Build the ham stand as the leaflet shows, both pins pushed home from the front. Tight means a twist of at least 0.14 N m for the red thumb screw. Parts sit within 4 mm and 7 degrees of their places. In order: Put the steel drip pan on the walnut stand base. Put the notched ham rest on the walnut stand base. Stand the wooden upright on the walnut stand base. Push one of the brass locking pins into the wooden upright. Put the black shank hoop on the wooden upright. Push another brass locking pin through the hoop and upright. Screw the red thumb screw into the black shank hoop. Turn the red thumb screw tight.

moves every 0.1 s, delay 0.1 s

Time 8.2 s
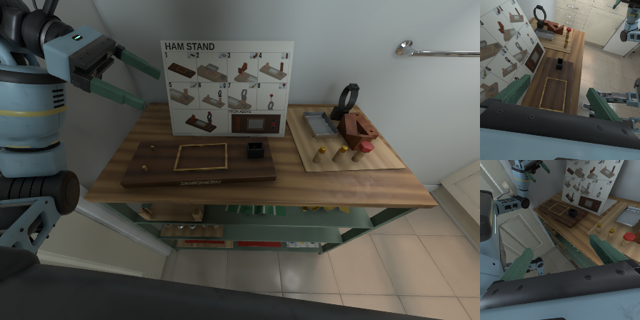C550 R582539269422545544552507585110e634581208 L456539331582557506506503400110e399573289

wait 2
B500497501
B500494502
B501492503
B501489504
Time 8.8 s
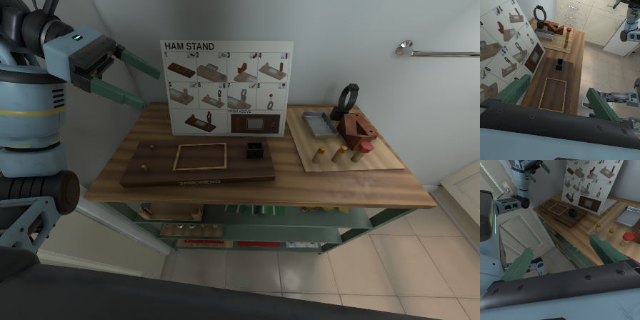C550 R582539269422545544552506585110e634581208 L456539331582557506506503400110e399573289

B501486504
B501484505
B501482506
B501480507
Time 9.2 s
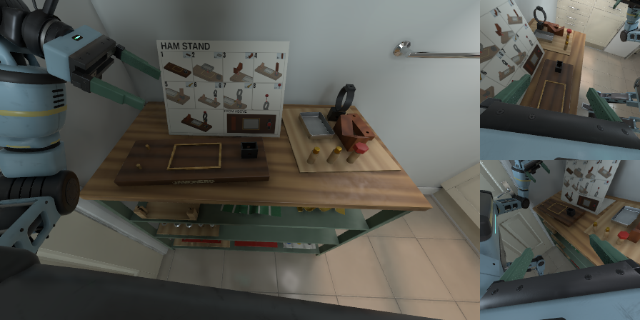C550 R582539269422545544552507585110e633581208 L456539331582557506506503400110e399573289

B502477508
B502475509
B502473509
B502471510
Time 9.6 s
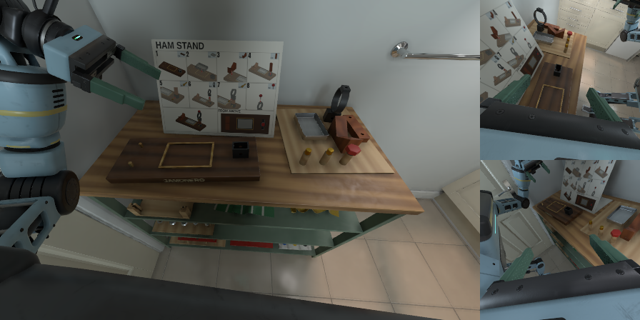C550 R582539269422545544552507585110e634581208 L456539331582557506506502400110e399573289

B502469510
B502468511
B503466511
B503465512
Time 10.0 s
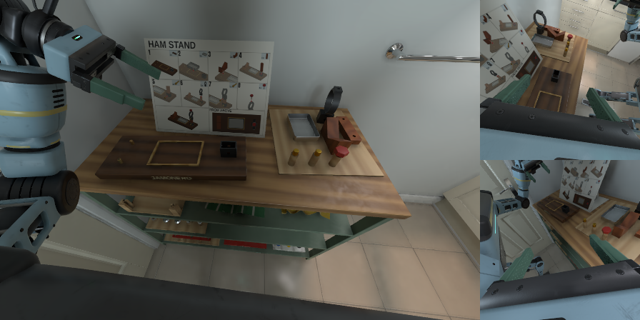C550 R582539269422545544552507585110e632581207 L456539331582557506506503400110e398573290

B503464512
B503463513
B503462513
B503462513
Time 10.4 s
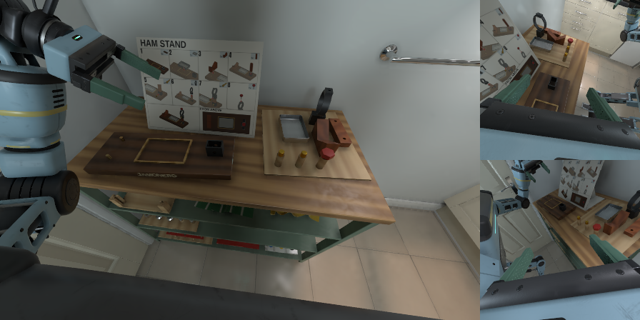C550 R582539269422545544552507585110e632581207 L456539331582557506506503400110e398573290

B503461513
B503461513
B503461513
B503461514
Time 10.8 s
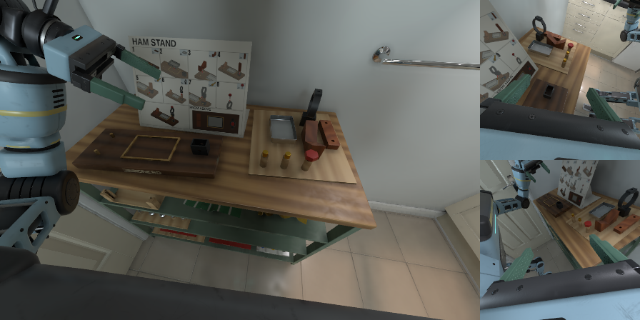C550 R582539269422545544552507585110e632581207 L456539331582557506506503400110e398573290

B503461514
B503461513
B502462512
B502464512
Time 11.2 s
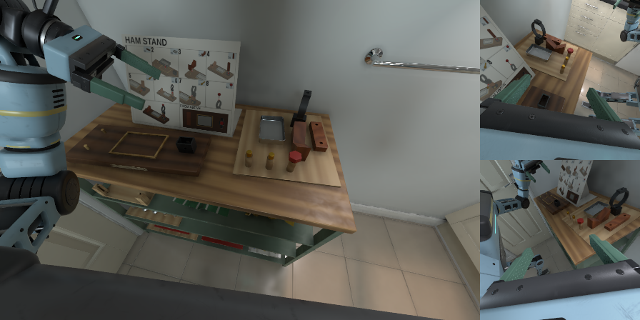C550 R582539269422545544552507585110e634581208 L456539331582557506506502400110e399573289

B503465512
B503465512
B503467512
B502468511
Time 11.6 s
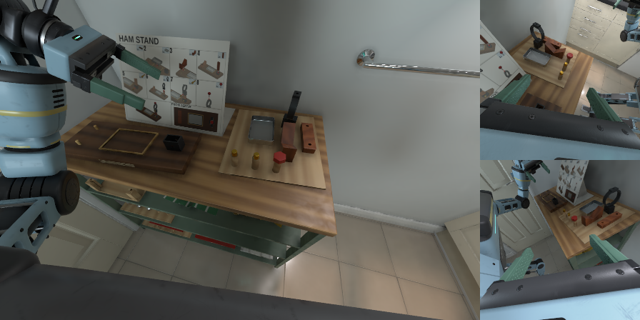C550 R582539269422545544552507585110e632581207 L456539331582557506506502400110e398573289

B502470510
B502472509
B502474509
B502476508
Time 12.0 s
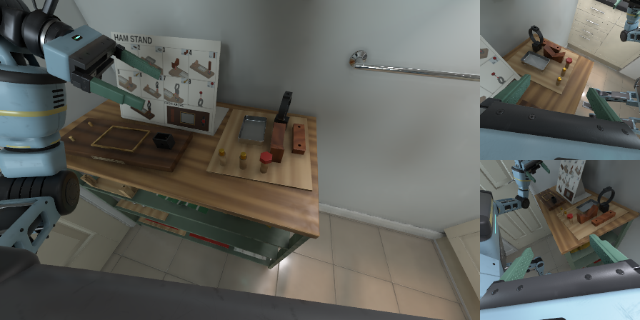C550 R582539269422545544552507585110e632581208 L456539331582557506506503400110e398573289

B502478507
B501480507
B501483506
B501486505
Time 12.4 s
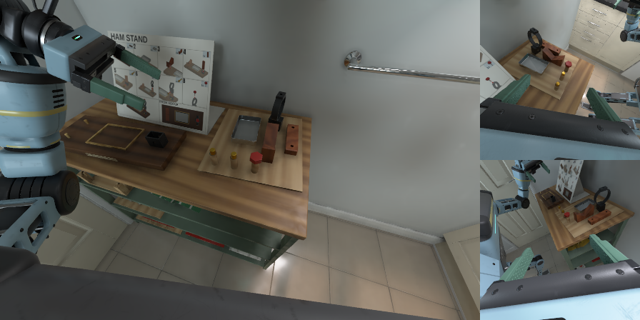C550 R582539269422545544552507585110e633581208 L456539331582557506506502400110e399573289

B501488504
B500490503
B500493502
B500496502
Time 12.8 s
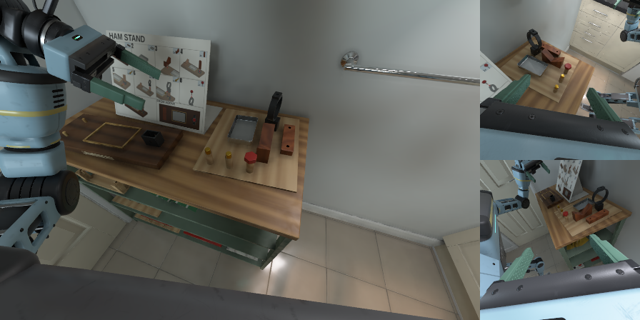C550 R582539269422545544552507585110e634581208 L456539331582557506506503400110e399573289

hold
hold
hold
hold
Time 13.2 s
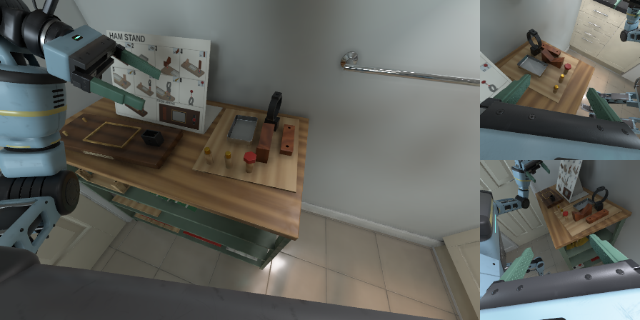C550 R582539269422545544552507585110e634581208 L456539331582557506506502400110e399573289

hold
R500496500e500496499 L500495500e494493497
R500488499e501488499 L500488499e487483495
R500481499e502481499 L499481499501500500500e486475494
R500476500501500500500e503476499 L499475500e488470495
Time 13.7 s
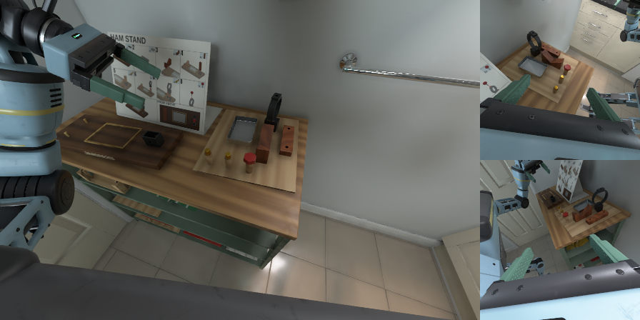C550 R582538270422545544552506585110e635579209 L456538331582557506506503400110e395570288

R500475500e503474499 L500473500e490469496
R500478500e501478499 L500478500e493474496
R500480500e500480499 L500481500e495477495
R500479500e500479499 L500480500e495476495
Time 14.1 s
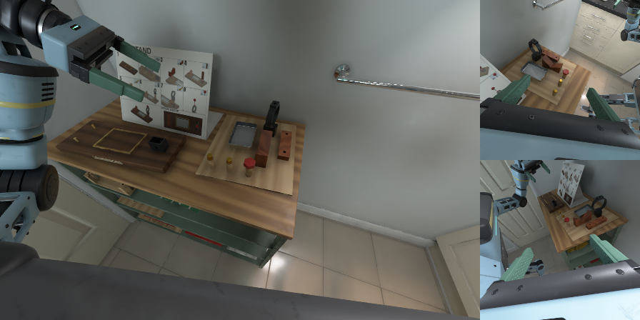C550 R583537272422544545552506585110e636578211 L456536334582557507506503400110e392566289

R500479500e500478499 L500479500e495475495
R500480500e499479498 L499480500e495475494
R500480500e499479498 L500481500e495475493
R500482500e498481497 L500483500e495476493
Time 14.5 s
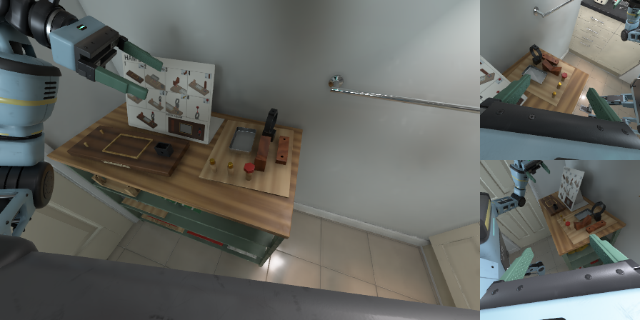C550 R583537275422544545552506585110e636579213 L456537336582557507506503400110e391566290

R500488501e496485496 L500489501e495479491
R500496501499500500500e497492496 L500497502499500500500e495488493
R500501501 L500502501
hold
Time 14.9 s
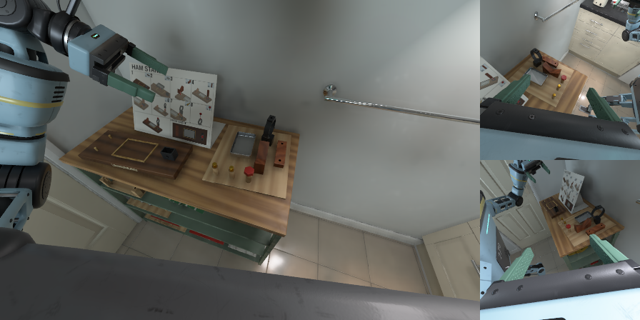C550 R583541279422544545552506585110e635582215 L457541340582557506506503400110e389567291

hold
hold
hold
hold
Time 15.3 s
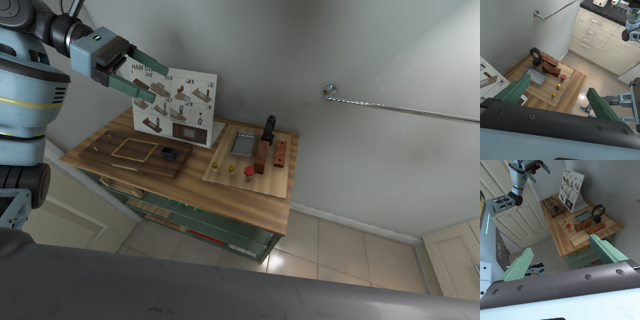C550 R583541279422545544552507585110e635582215 L457541340582557506506502400110e389567290

L500499502501499500500
L501499504502498499500
L502498507503497499500
L503498509504496499500
L504497512505495498500
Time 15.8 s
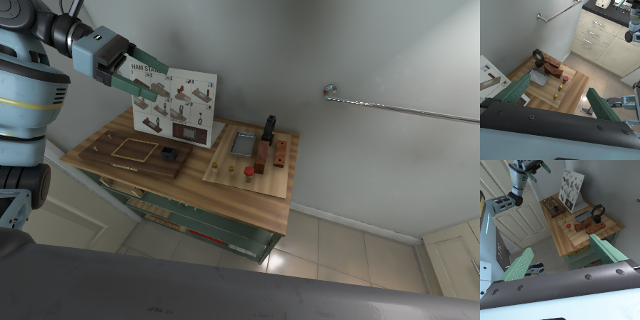C550 R583541279422545544552507585110e635582215 L457540342582556510508505400110e389567290

L504496514506494498500
L504494516507493498500
L504493518508492497500
L504492520510491497500
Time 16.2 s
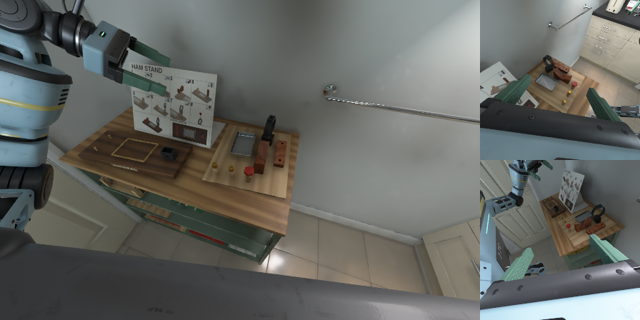C550 R583541279422545544552506585110e635582215 L459538349582552524519515403110e390568291

L503490521511490497500e499501498
L502487522513490496500e498501498
L501485523515490496500e500502499
L500483524516490497500e502504500
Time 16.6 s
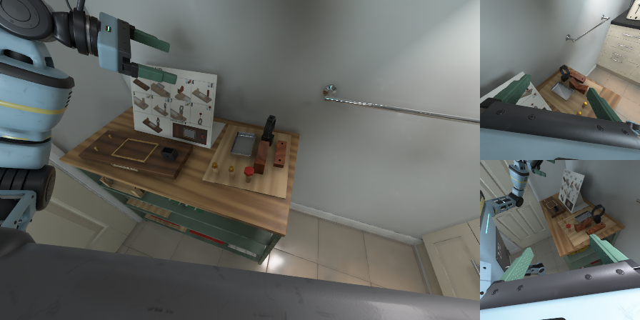C550 R583541279422545544552506585110e635582215 L460534358580543542532528410110e390568290

L499478523518489497500e502503500
L498476522520489497500e501504499
L497473520522489497500e501504499
L496471517524489498500e502505499
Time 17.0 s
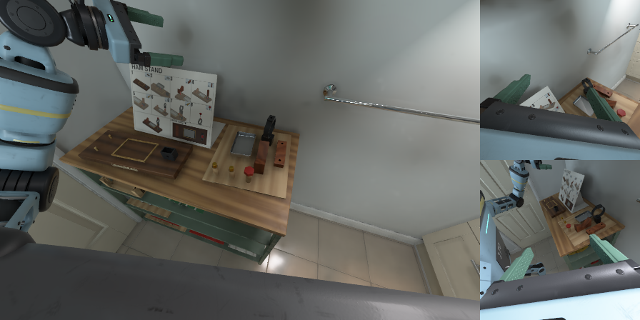C550 R583541279422545544552506585110e635582215 L460524369572521566549551430110e391570291

L495469513526489500500e502505499
L495467509528489502500e502505500
L495468505529490504500e502505500
L497469501529490506500e503504500
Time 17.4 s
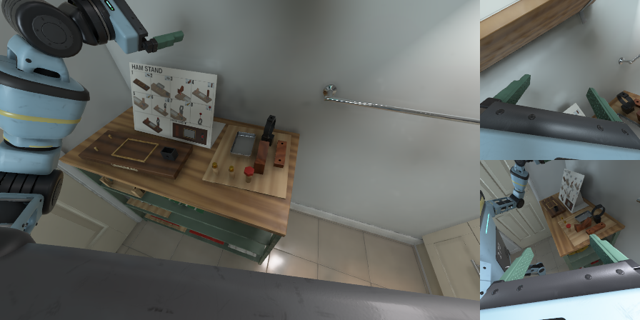C550 R583541279422545544552507585110e635582215 L458512374561496579557571459110e392571290

L499471497530489509500e503503500
L501474494530489512500e503504500
L504478491530489514500e503504500
L507481489530488517500e503503500
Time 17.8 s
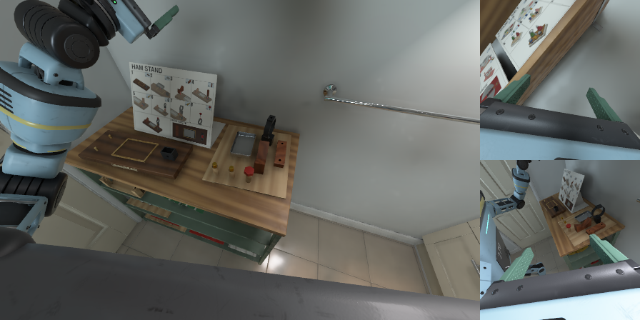C550 R583541279422545544552506585110e635582215 L457499373551467579549587505110e393573290

L510484487530487519500e503503501
L514488484529486520500e503503501
L518492483530486522500
L521496481530486523500
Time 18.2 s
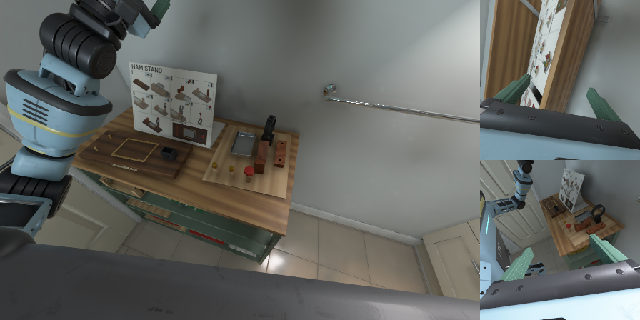C550 R583541279422545544552507585110e635582215 L463491366549444567514581557110e394574291

L523501480530486524500
L527505479531487525500
L530509478531487525500
L532515477531488526500
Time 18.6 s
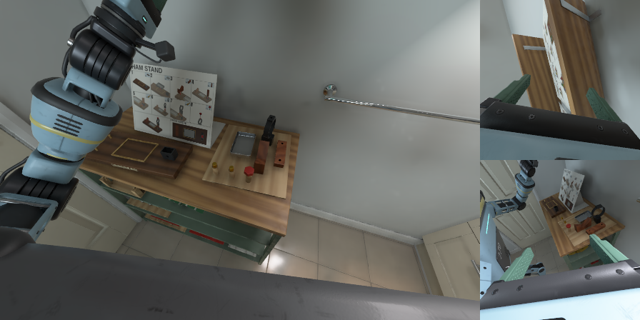C550 R583541279422545544552506585110e635582215 L472491358557436552478549584110e395576291

L534519477531489526500
L534524478531489526500e502501500
L534529479531490526500e503503500
L534536480532490528500e502503500
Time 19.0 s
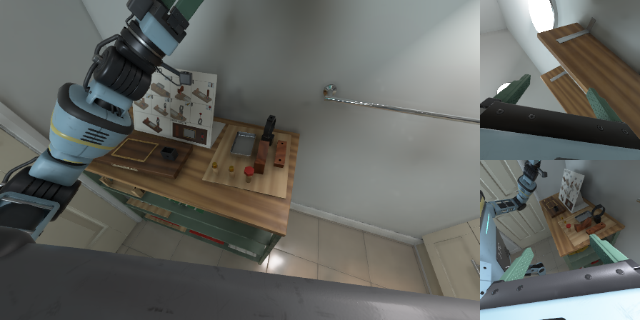C550 R583541279422544544552506585110e635582215 L488501347575442533451486586110e396577291

L532539483532491527500
L529541485531493526500
L527545488530494527500e502501500
L523547491530494527500e502502500
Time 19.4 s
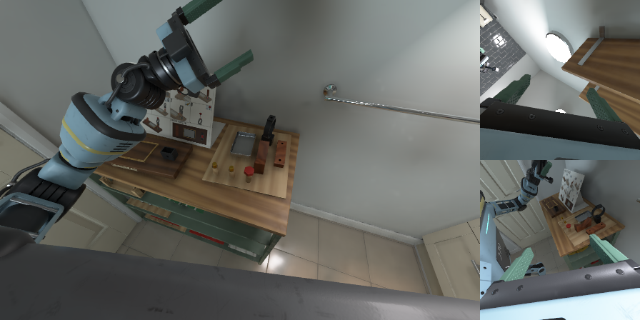C550 R583541279422545544552506585110e635582215 L501516340589460522456436563110e397578291

L520549494529495526500e502502500
L516550496528496526500e501501500
L512549499527497525500e501501500
L508548502526497525500e502501500
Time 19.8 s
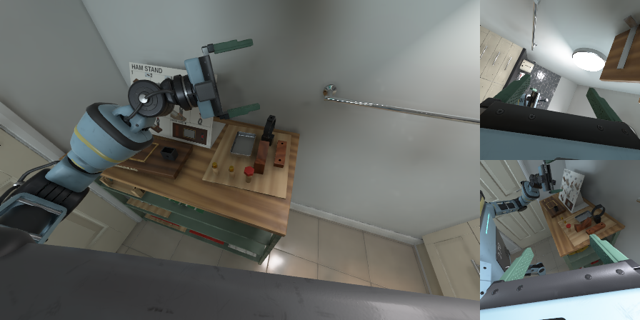C550 R583541279422545544552506585110e635582215 L511540337598493518490402517110e398579291

L505547505525497525500e502501500
L501545506523498524500e502501501
L498542508522499524500e501502501
L495538509522499523500e502501501
